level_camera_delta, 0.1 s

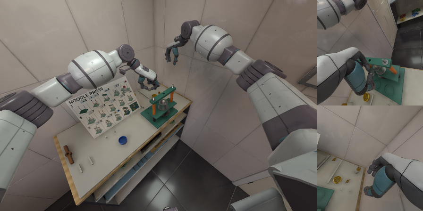R 103 357 836, 0 100 0, -55 0 84, 48, tips 21 23 153, 34 92 154, 10 92 155. L -59 430 573, 1 99 11, -100 1 1, 7, tips 24 -38 134, 27 -76 135, 9 -56 81. Base. Head -15 46. Camera 1540, 0 72 70, 100 0 0

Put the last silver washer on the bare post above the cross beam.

R500500499500500500501t500500500i500500500m500500500 L554492525501507501493t500496499i501504498m500500500 B500500500
